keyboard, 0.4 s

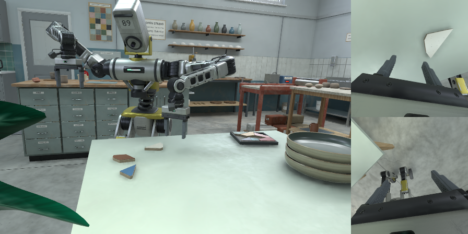R -498 101 1106, 0 100 0, -98 0 18, 110. L 8 284 951, 1 100 0, -91 1 42, 69. Base. Camera 341, 1 21 98, 100 -3 0

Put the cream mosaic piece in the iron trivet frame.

L> a64 f11 s29 e12
